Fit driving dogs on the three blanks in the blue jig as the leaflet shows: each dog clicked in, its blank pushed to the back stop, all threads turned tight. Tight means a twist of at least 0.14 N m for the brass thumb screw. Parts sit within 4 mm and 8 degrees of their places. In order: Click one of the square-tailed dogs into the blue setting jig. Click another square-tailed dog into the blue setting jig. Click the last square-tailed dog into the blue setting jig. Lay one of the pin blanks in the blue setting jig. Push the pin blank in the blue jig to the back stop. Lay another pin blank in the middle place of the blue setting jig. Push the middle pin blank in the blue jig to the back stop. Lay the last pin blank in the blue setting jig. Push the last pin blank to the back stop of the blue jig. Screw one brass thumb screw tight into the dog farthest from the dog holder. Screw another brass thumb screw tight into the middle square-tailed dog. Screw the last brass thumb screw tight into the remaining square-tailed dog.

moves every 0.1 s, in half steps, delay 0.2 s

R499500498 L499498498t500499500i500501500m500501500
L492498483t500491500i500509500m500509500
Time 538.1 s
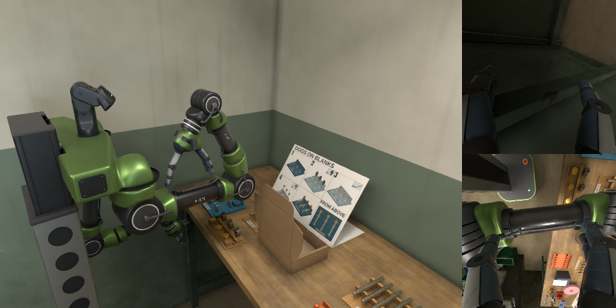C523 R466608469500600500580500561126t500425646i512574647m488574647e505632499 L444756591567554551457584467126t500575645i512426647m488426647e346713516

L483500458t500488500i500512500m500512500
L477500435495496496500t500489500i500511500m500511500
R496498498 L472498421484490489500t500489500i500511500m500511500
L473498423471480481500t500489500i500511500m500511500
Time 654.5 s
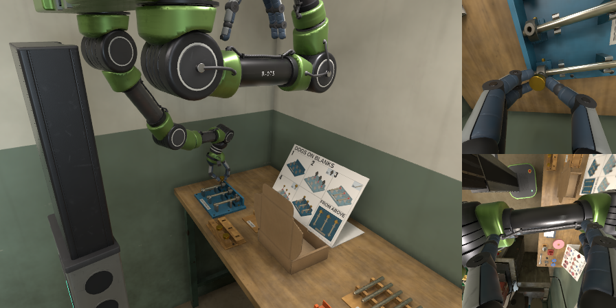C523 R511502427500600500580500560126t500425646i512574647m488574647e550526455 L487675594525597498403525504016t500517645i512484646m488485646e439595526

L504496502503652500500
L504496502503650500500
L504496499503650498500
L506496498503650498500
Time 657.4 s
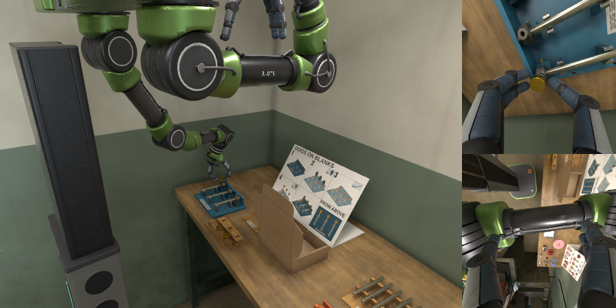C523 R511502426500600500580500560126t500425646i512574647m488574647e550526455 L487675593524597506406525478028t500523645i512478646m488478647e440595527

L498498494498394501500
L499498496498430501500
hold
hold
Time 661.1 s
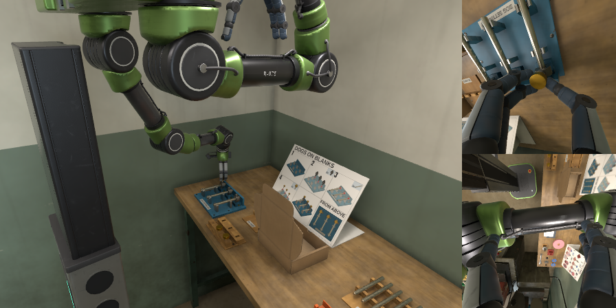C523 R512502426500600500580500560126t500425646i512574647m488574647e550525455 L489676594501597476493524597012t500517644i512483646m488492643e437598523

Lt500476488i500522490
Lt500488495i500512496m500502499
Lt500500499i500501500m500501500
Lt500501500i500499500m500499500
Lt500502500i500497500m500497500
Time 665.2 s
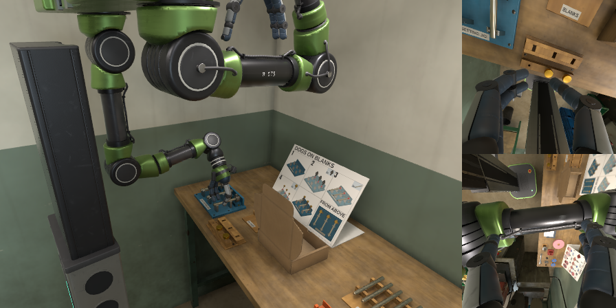C523 R512502426500600500580500560126t500425646i512574647m488574647e550526455 L488661516496600497573501432033t500526645i512476647m488475646e406610485

L501566462509400498500
L503572480508428497500
L502558493505456496500
L500536497
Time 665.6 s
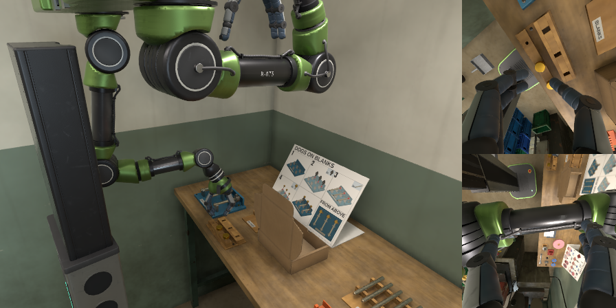C523 R511502426500600500580500560126t500425646i512574647m488574647e550526455 L488671507496600499600504497033t500526645i512476647m488475646e391608481

hold
hold
L496500498502498499500
hold
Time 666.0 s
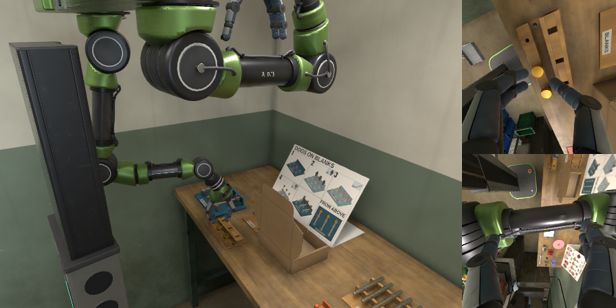C523 R512502426500600500580500560126t500425646i512574647m488574647e550526455 L488676506497600499600503506033t500526645i512476647m488475646e390607481

hold
hold
hold
hold
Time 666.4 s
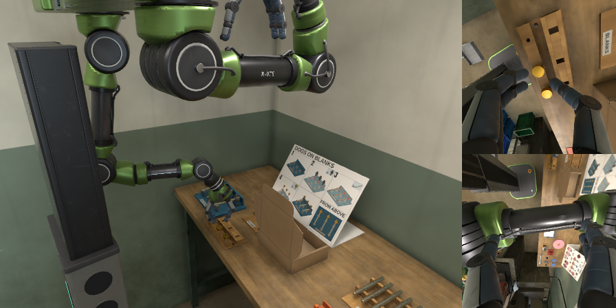C523 R511502426500600500580500560126t500425646i512574647m488574647e550526455 L488676506497600500600503507033t500526645i512476647m488475646e389607481

hold
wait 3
L497518500
L497536500
L497544500
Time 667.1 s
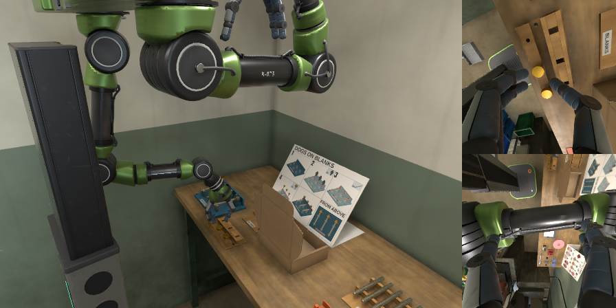C523 R511502426500600500580500560126t500425646i512574647m488574647e550526455 L488676506497600500600503507033t500526645i512476647m488475646e389607481

L499540498
L499534498
L499530498
L497520500
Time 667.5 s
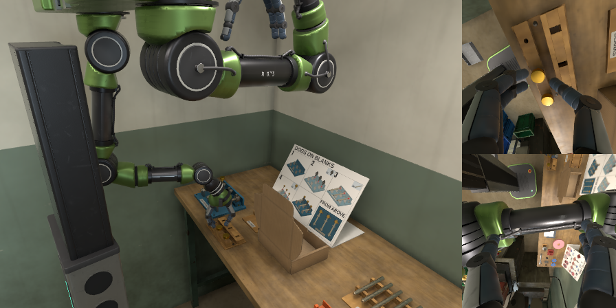C523 R512502426500600500580500560126t500425646i512574647m488574647e550526455 L488683506497600500600503507033t500526645i512476647m488475646e391608481

hold
hold
hold
Lt500496500i500504500m500504500
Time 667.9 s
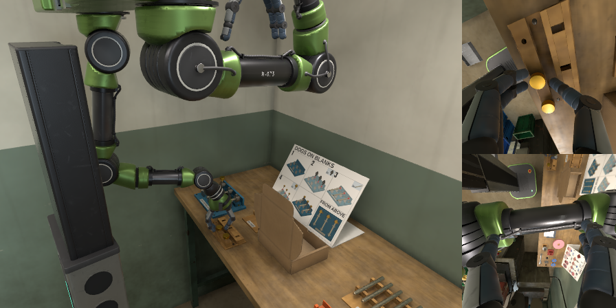C523 R511502426500600500580500560126t500425646i512574647m488574647e550526455 L488686506497600500600503507033t500526645i512476647m488475646e391608481

Lt500489500i500511500m500511500
Lt500492500i500508500m500508500
Lt500496499i500503499m500503499
Lt500494497i500505498m500503498
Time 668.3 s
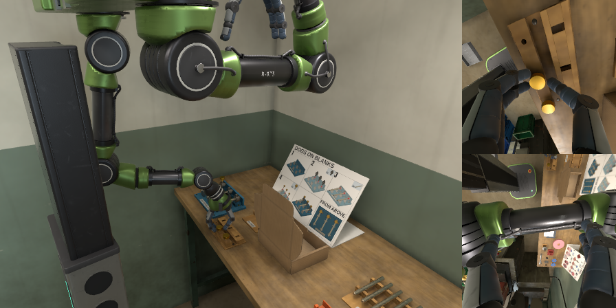C523 R511502426500600500580500560126t500425646i512574647m488574647e550526455 L488686506497600500600503507019t500519646i512482647m488482647e391608481

Lt500492496i500506497m500505498
L499496498
L499478498t500495498i500506498m500504499
L499456498t500497499i500505499m500503499
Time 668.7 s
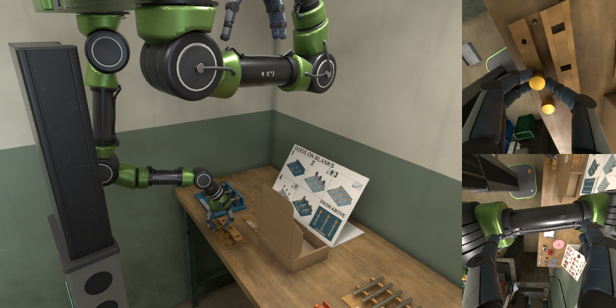C523 R511502426500600500580500560126t500425646i512574647m488574647e550526455 L488686506497600500600503507018t500517644i512482646m488482646e391608481

L499426498500502500500
L500406503
L501392522500496500500
L505394546500486500500
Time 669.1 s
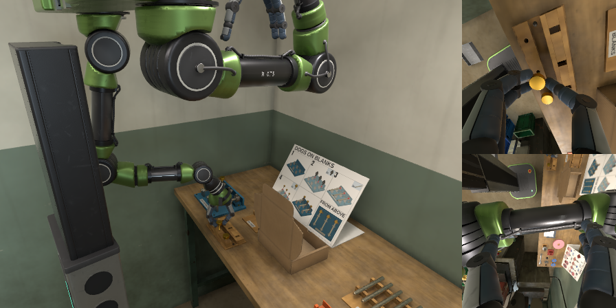C523 R511502426500600500580500560126t500425646i512574647m488574647e550526455 L488676506497600500600503506018t500518644i512482646m488483646e389607481

L508420581500474500500t500495499m500504499
L512454610500466500500t500494498i500506498
L515480631501462502500t500493498m500505499
L517492640501460502500
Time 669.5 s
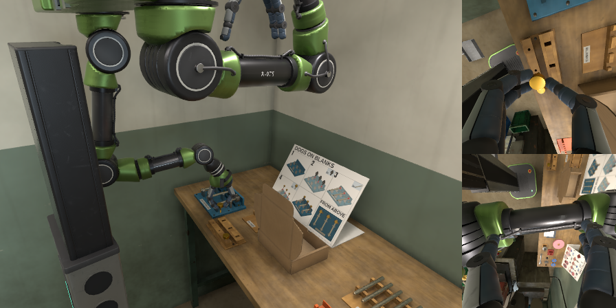C523 R511502426500600500580500560126t500425646i512574647m488574647e550526455 L489662518498600499598502518018t500518645i512482646m488483646e394608480

L518498641501462502500
L516498642501462502500i500507498
L516498642501466502500
L516498642503468500500
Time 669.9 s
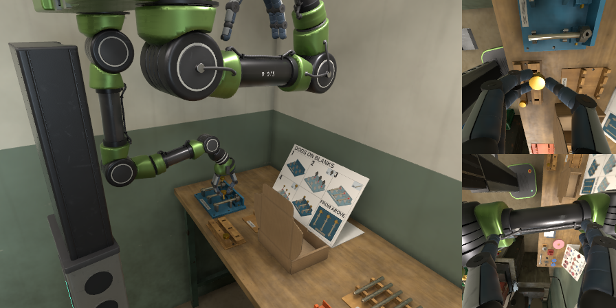C523 R512502426500600500580500560126t500425646i512574647m488574647e550526455 L492661538497600498593503537017t500517644i512482646m488483646e404609483

L515498641502470499500
L514500636502472499500
L513510618502478499500
L511522592503484500500
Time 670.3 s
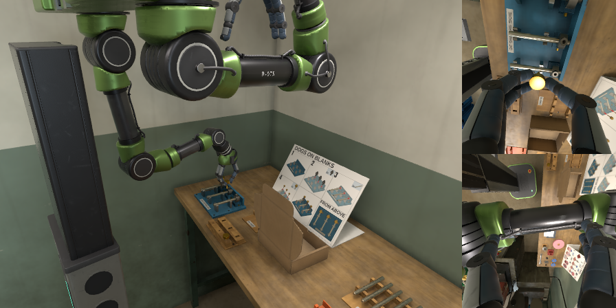C523 R511502426500600500580500560126t500425646i512574647m488574647e550526455 L495662565498600498584503555017t500517644i512482646m488483646e419609496

L507536557
L501540529
L499532508
hold
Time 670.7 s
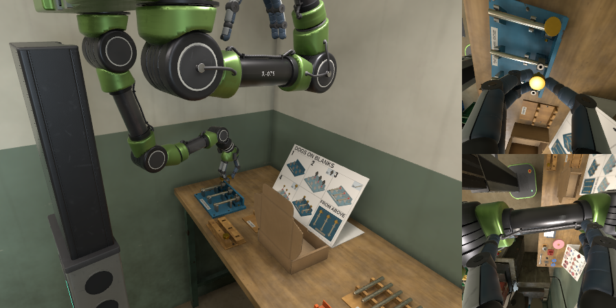C523 R512502426500600500580500560126t500425646i512574647m488574647e550526455 L497666576497600498580504560017t500517644i512482646m488483646e425607503

Lt500497499i500505498m500503499
L499500498
hold
Lt500496499i500504499
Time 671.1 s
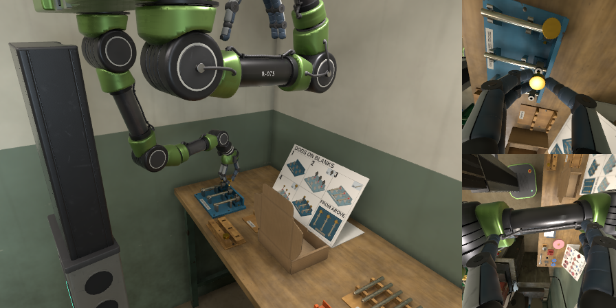C523 R511502426500600500580500560126t500425646i512574647m488574647e550526455 L497669577497600498579503561018t500518645i512483646m488483646e425607504

L499500498
L498506497
L496510498
L496512498
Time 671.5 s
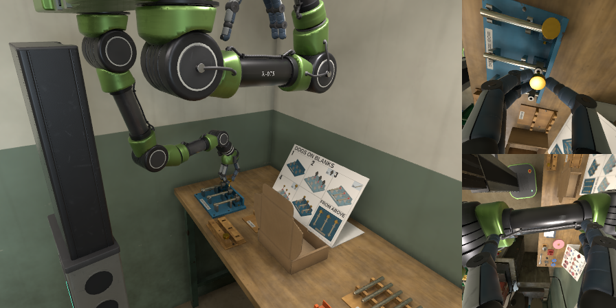C523 R511502426500600500580500560126t500425646i512574647m488574647e550526455 L497669577497600499579503561018t500518645i512482646m488483646e425607504

L499510498
L499506498
hold
hold
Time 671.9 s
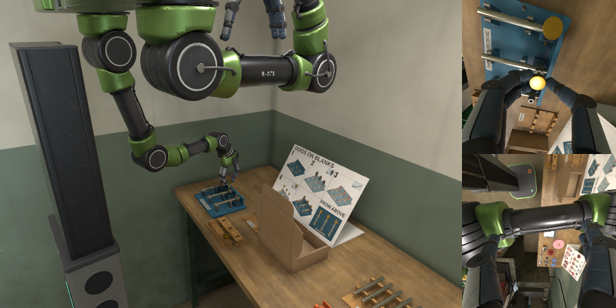C523 R511502426500600500580500560126t500425646i512574647m488574647e550526455 L497671577497600499579503561018t500518645i512482646m488483646e425607504

hold
L499502498t500495499i500506498m500504499
L499508498t500494499
L499510498500502500500
L499510498500510500500
L499506498500528500500t500494498i500506498m500505499
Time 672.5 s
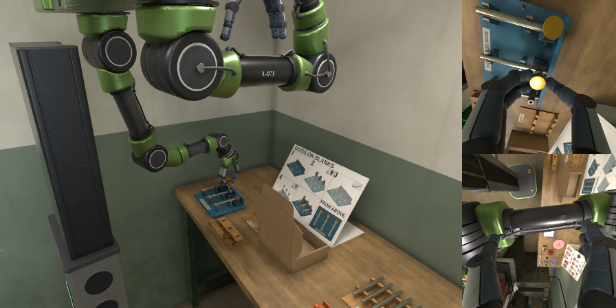C523 R511502426500600500580500560126t500425646i512574647m488574647e550526455 L497672577497600498579503561018t500518645i512483646m488483646e425607504

L499502498500552500500
L498500497500582500500
L498500497498610501500
L499500496500626503500t500492497i500507498m500505498
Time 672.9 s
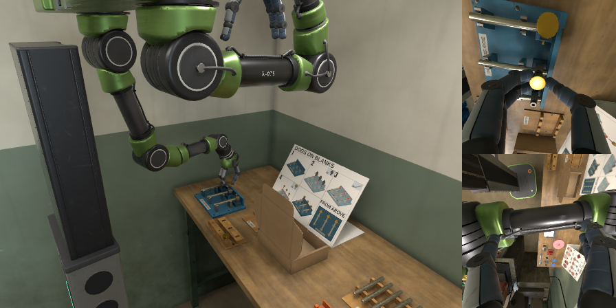C523 R511502426500600500580500560126t500425646i512574647m488574647e550526455 L497674577497600499587503549017t500518645i512483646m488483646e426606505

L500500497498636504500t500490497i500507498m500505498
L499500496500638507500i500508498m500506498
L499500496504638509500t500490497
L498500494507638510500i500508497
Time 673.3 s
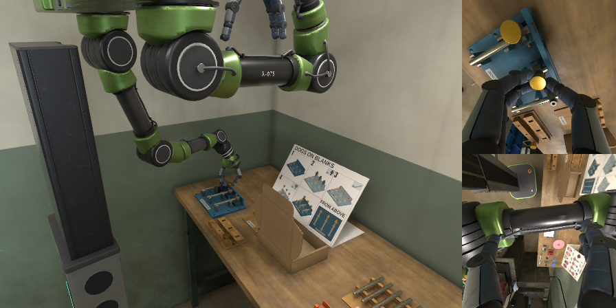C523 R511502426500600500580500560126t500425646i512574647m488574647e550526455 L497674577494600502597506476017t500518645i512483646m488484646e431603514

L498500494510638510500t500491497
L496500495513638510500
L496500495514638509500
L495500496514638505500
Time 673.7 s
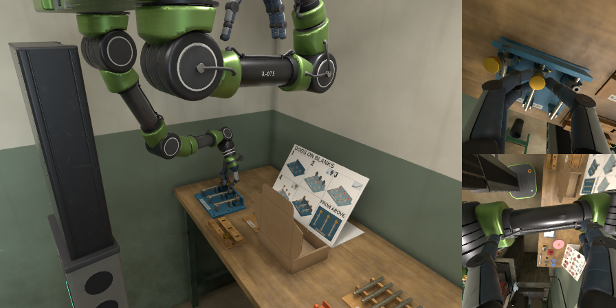C523 R511502426500600500580500560126t500425646i512574647m488574647e550526455 L497674576495599512551513415017t500517645i512483646m488483646e437599519

L493500498514636502500
L493500500510636500500
L494500502507638500500i500509497m500508497
L495500504506638501500
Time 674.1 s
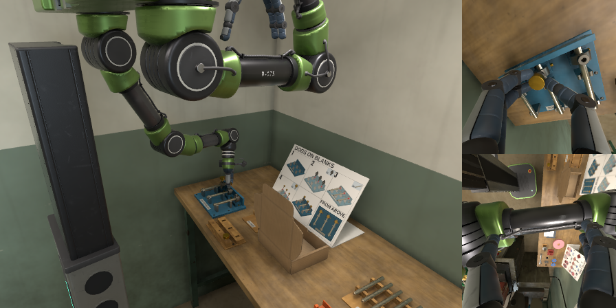C523 R511502426500600500580500560126t500425646i512574647m488574647e550526455 L496674576504598520485521403017t500516644i512483647m488483647e439599519

L495500504503638500500
L498500504503638500500
L499500506503638500500
L501500504503638500500
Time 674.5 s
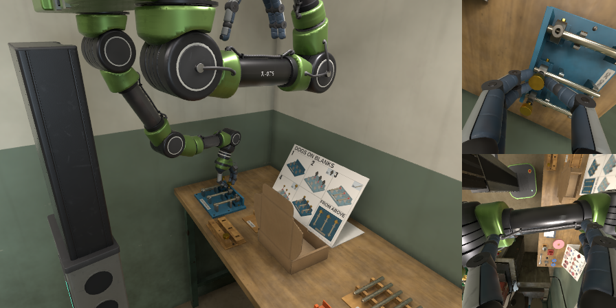C523 R511502426500600500580500560126t500425646i512574647m488574647e550526455 L496674576520597513422524442017t500516644i512482647m488483647e439599518

L501500504503638500500
L502500503503638500500
L504500502504638499500
L504498502504638499500
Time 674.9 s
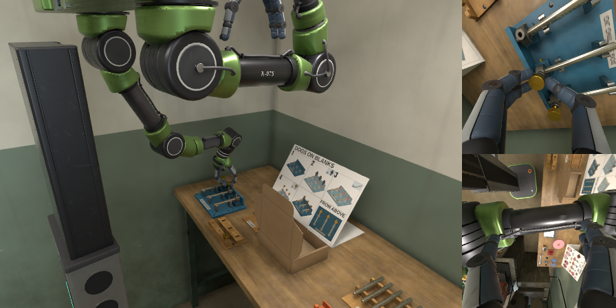C523 R511502426500600500580500560126t500425646i512574647m488574647e550526455 L495674577524597495404524514017t500517644i512483647m488483647e439599517

L506498501503640498500
L504500499502640499500
L506500498502638499500
L506500498503638498500
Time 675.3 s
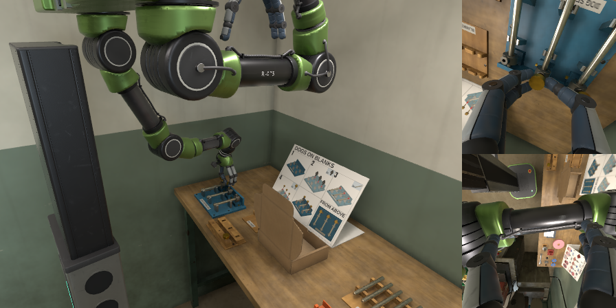C523 R511502427500600500580500560126t500425646i512574647m488574647e550526455 L496674578512597478451525584017t500517645i512483647m488483647e437601515

L506500495503634498500
L505500496503620498500
L504500495502598499500
L502500496500564497500
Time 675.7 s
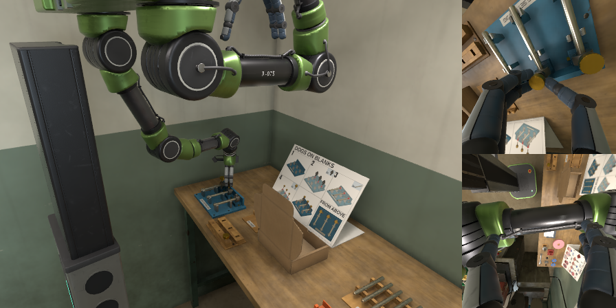C523 R511502426500600500580500560126t500425646i512574647m488574647e550526455 L497674578493597476524525594017t500517645i512483647m488483647e436602513

hold
hold
L499498498500504500500
Lt500492498m500508496
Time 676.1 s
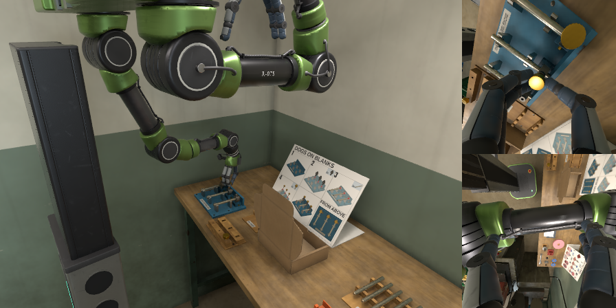C523 R511502426500600500580500560126t500425646i512574647m488574647e550526455 L497674578486597481555524580017t500517645i512483647m488483647e435602513

hold
Lt500494499i500508497m500507497
Lt500497500i500504499m500504499
L498498497500498500500t500500499i500501500m500500501
L498498497500482500500t500501499i500498500m500498500
L496498498500456500500t500502500i500497500m500497500
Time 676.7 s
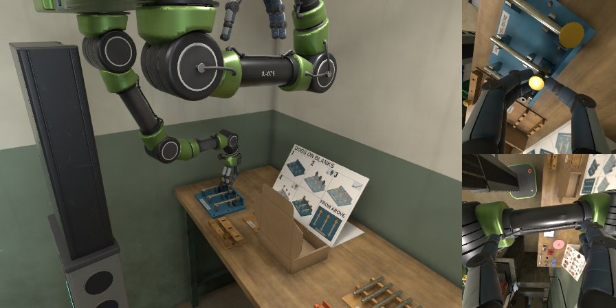C523 R511502426500600500580500560126t500425646i512574647m488574647e550526455 L497674578486597481556524579018t500518645i512483647m488483646e435602513

L494500499500424500500t500503500i500496500m500496500
L494498499500392500500
L493498500500370500500t500502500m500498500
L493498500500360500500
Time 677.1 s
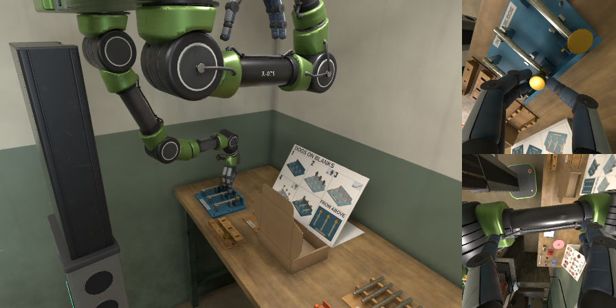C523 R511502426500600500580500560126t500425646i512574647m488574647e550526455 L497674577492597477532524592024t500521645i512480647m488480647e435602513

L493498498500356500500
L493498498501354502500i500499500m500499500
L495498496501354502500
L495498496501354502500t500501500
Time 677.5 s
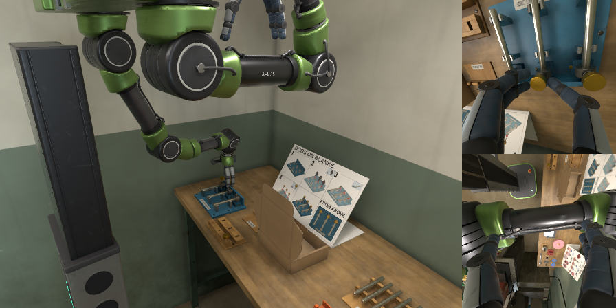C523 R511502426500600500580500560126t500425646i512574647m488574647e550526455 L496674577511597478457525587027t500522645i512478647m488479647e437601514

L496498495501354502500
L496498495500354503500
L495498494498354501500
L497498492498354501500
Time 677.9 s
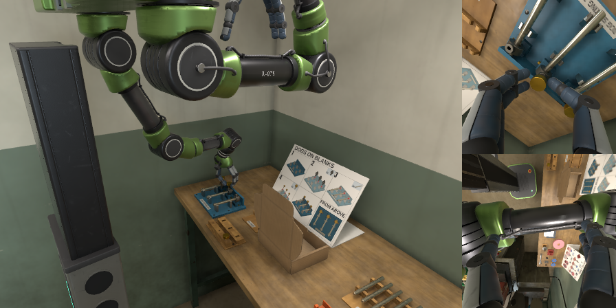C523 R511502426500600500580500560126t500425646i512574647m488574647e550526455 L496674577524597494407525526028t500523645i512478647m488478647e439600516

L500498493498354501500
L501498494498354501500
L501498494498354501500
L501498494498354501500
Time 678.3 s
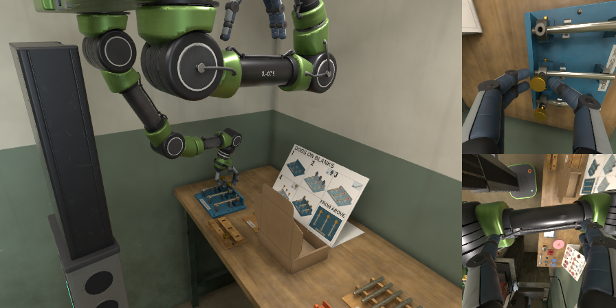C523 R511502426500600500580500560126t500425646i512574647m488574647e550526455 L496674576521597513419525448029t500523645i512478647m488478647e439599518

L501498494498352501500
L502498496499352498500
L502498496499354498500
L503498498499354498500
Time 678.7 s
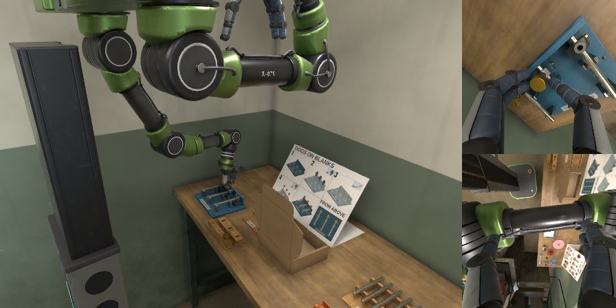C523 R511502426500600500580500560126t500425646i512574647m488574647e550526455 L497674576503597524485525404029t500523645i512478647m488478647e438599518

L503498500499354498500
L503498500499354498500
L501500502499354498500
L501498502500354497500
